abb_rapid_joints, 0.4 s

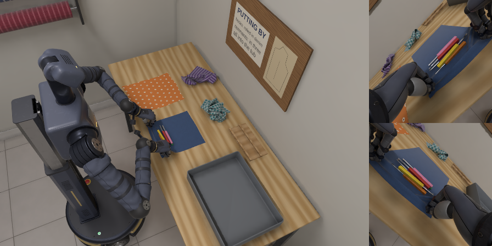R joints 27 40 -67 124 7 -76 61, 412 -95 15, 3 1 -100, 97 22 3, 0, tips 13 43 125, 19 49 125, 4 48 125, -12 47 121, -28 49 109. L joints 33 44 -73 126 7 -76 69, 408 108 16, 3 -1 -100, -98 18 -3, 0, tips 12 -43 125, 19 -50 125, 3 -50 126, -12 -47 122, -28 -49 109. Torso joints 702. Base. Camera 181 -938 1414, 24 56 -79, 92 -38 1
T_ROB_R: MoveAbsJ [27.2,40.1,-66.6,124.5,7.2,-75.7,61.1], vmax, fine, tool0;
T_ROB_R: g_MoveTo 0.0;
T_ROB_R: Set_thumb [13.1,42.9,124.9];
T_ROB_R: Set_index [19.1,49.4,125.1];
T_ROB_R: Set_middle [4.4,47.6,125.5];
T_ROB_R: Set_ring [-12.1,47.1,121.2];
T_ROB_R: Set_little [-27.8,49.4,109.4];
T_ROB_L: MoveAbsJ [32.5,43.6,-73.4,126.0,7.1,-76.1,69.1], vmax, fine, tool0;
T_ROB_L: g_MoveTo 0.0;
T_ROB_L: Set_thumb [12.1,-42.6,124.8];
T_ROB_L: Set_index [18.7,-49.7,125.3];
T_ROB_L: Set_middle [2.5,-50.4,126.4];
T_ROB_L: Set_ring [-12.4,-46.9,122.0];
T_ROB_L: Set_little [-27.5,-48.8,108.8];
Set_torso [701.6];
Set_base [0.0,0.0,0.0];

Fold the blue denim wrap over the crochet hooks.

T_ROB_R: MoveAbsJ [26.7,40.4,-66.7,124.7,6.8,-75.6,61.3], vmax, fine, tool0;
T_ROB_R: g_MoveTo 34.0;
T_ROB_R: Set_thumb [15.0,19.9,124.6];
T_ROB_R: Set_index [20.5,72.0,126.1];
T_ROB_R: Set_middle [4.2,73.2,126.7];
T_ROB_R: Set_ring [-13.1,71.7,122.3];
T_ROB_R: Set_little [-28.5,73.6,109.5];
T_ROB_L: MoveAbsJ [32.0,43.8,-73.6,126.1,6.8,-76.1,69.3], vmax, fine, tool0;
T_ROB_L: g_MoveTo 31.3;
T_ROB_L: Set_thumb [15.2,-21.5,124.7];
T_ROB_L: Set_index [20.4,-72.7,126.2];
T_ROB_L: Set_middle [4.2,-71.3,126.2];
T_ROB_L: Set_ring [-13.5,-72.8,122.7];
T_ROB_L: Set_little [-28.4,-74.1,109.5];
